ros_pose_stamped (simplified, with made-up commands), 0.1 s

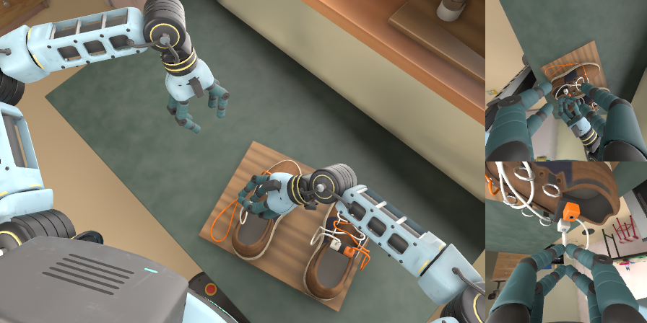R 349 23 198, -29 68 -68, -94 -35 5, 0, tips 18 -8 131, 19 6 132, -19 4 132, -19 -6 131. L 430 165 345, -11 -22 -97, 89 -46 0, 40, tips 18 28 131, 19 -28 131, -19 -28 131, -19 28 131. Base. Camera 149 -127 1025, 31 23 -92, 48 -88 -6
right_pose: {position: {x: 0.3487, y: 0.0231, z: 0.1983}, orientation: {x: -0.746, y: 0.532, z: 0.343, w: 0.209}}
right_gripper: {position: 0.0000}
right_thumb: {thumb_x: 0.0185, thumb_y: -0.0083, thumb_z: 0.1312}
right_index: {index_x: 0.0186, index_y: 0.0062, index_z: 0.1320}
right_middle: {middle_x: -0.0186, middle_y: 0.0044, middle_z: 0.1315}
right_ring: {ring_x: -0.0186, ring_y: -0.0059, ring_z: 0.1314}
left_pose: {position: {x: 0.4297, y: 0.1648, z: 0.3454}, orientation: {x: 0.849, y: 0.514, z: -0.106, w: 0.065}}
left_gripper: {position: 0.0400}
left_thumb: {thumb_x: 0.0182, thumb_y: 0.0281, thumb_z: 0.1310}
left_index: {index_x: 0.0186, index_y: -0.0281, index_z: 0.1310}
left_middle: {middle_x: -0.0186, middle_y: -0.0282, middle_z: 0.1313}
left_ring: {ring_x: -0.0186, ring_y: 0.0284, ring_z: 0.1312}
base: {forward: 0.0000, left: 0.0000, turn_left: 0.000}

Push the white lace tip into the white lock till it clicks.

right_pose: {position: {x: 0.3482, y: 0.0241, z: 0.1888}, orientation: {x: -0.746, y: 0.532, z: 0.343, w: 0.208}}
right_thumb: {thumb_x: 0.0185, thumb_y: 0.0074, thumb_z: 0.1238}
right_index: {index_x: 0.0186, index_y: -0.0186, index_z: 0.1176}
right_middle: {middle_x: -0.0186, middle_y: -0.0185, middle_z: 0.1181}
right_ring: {ring_x: -0.0186, ring_y: 0.0169, ring_z: 0.1180}
left_pose: {position: {x: 0.4303, y: 0.1648, z: 0.3452}, orientation: {x: 0.849, y: 0.513, z: -0.107, w: 0.066}}
left_gripper: {position: 0.0402}
left_index: {index_x: 0.0186, index_y: -0.0283, index_z: 0.1307}
left_middle: {middle_x: -0.0186, middle_y: -0.0282, middle_z: 0.1312}
left_ring: {ring_x: -0.0186, ring_y: 0.0285, ring_z: 0.1308}
